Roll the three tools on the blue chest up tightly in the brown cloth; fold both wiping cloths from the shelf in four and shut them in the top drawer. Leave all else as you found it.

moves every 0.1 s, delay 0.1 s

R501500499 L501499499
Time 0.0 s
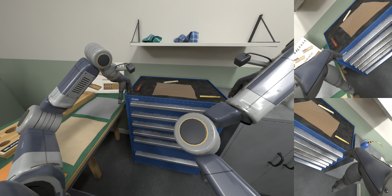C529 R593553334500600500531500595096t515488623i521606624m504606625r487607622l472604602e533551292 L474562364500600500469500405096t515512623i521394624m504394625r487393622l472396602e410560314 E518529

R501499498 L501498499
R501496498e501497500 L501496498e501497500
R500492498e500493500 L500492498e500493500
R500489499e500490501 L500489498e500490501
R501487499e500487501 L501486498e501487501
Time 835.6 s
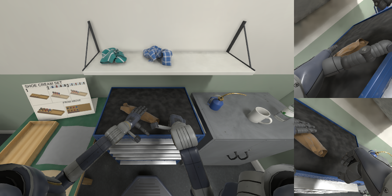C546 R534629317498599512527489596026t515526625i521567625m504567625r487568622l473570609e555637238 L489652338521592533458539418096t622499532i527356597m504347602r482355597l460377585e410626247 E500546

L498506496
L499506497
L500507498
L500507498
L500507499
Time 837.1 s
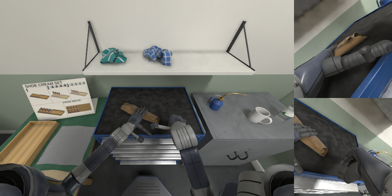C546 R534629317498599512527489596026t515526625i521567625m504567625r487568622l473570609e555637239 L491657341518592535462540416096t622499532i527355596m504347602r482355597l460375583e418630245 E500546

L503503504
L503503504499498501500
L503503503
L503503503500498501500
L503503504500498501500
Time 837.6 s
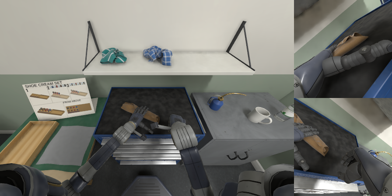C546 R534629317498599512527489596026t515526625i521567625m504567625r487568622l473570609e555637239 L492658344516592537465540415096t622499532i527355595m504347602r482355597l460376583e423632245 E500546

L503503504499498500500
L503503504499498501500
L503503504499498501500
L503504504499498501500
L503504504499498501500
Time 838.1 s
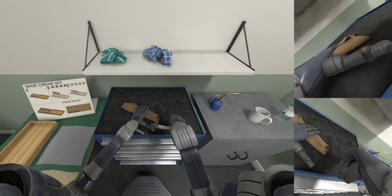C546 R534629317498599512527489596026t515526625i521567625m504567625r487568622l473570609e555637239 L494658347514592537467540414096t622499532i527355596m504347602r482355597l460376584e430635245 E500546

L503503503499498500500
L503503503499498500500
L502504504499498501500
L502504504499498501500
L502504503500498501500
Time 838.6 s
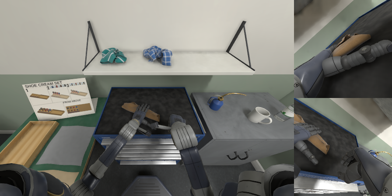C546 R534629317498599512527489596026t515526625i521567625m504567625r487568622l473570609e555637238 L495659350512592538470539413096t622499532i527355595m504347602r482355597l460376584e434635246 E500546

L502504504500498501500
L502503504499498500500
hold
hold
L500502499i500500499
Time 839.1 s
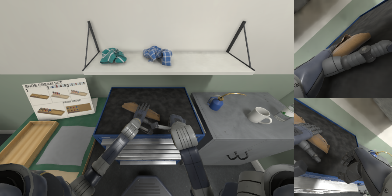C546 R534629317498599512527489596026t515526625i521567625m504567625r487568622l473570609e555637238 L496659352510592538472540413096t622499532i527355596m504347602r482355597l460376584e434635249 E500546

Li499499498
Li499500499
Li500501501
Li500502502
hold
